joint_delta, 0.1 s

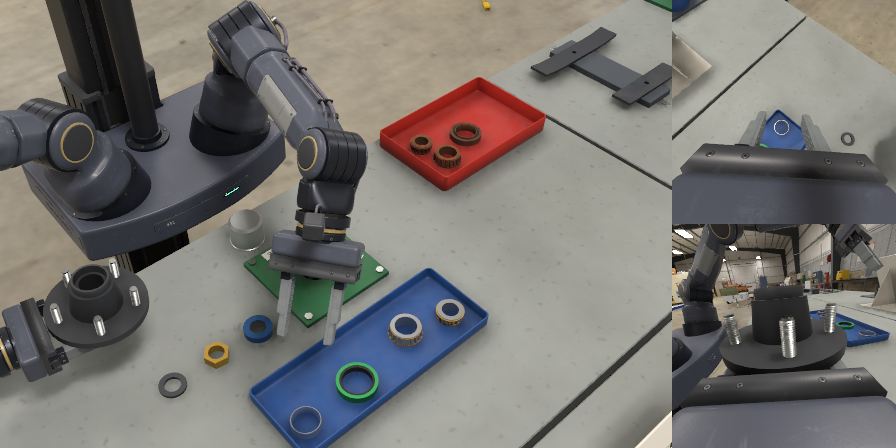R joints 70 44 32 92 35 90 46, 400 -316 112, 17 99 -1, 99 -17 -1, 77. L joints -41 67 -48 37 51 61 134, 684 -146 209, 37 -51 -77, -81 -59 0, 50. Torso joints 494. Base. Camera 1170 -499 994, -55 45 -70, 64 76 -1

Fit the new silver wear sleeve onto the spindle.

R502500503501506507500490 L509538520497509459485500 T501 B500500500
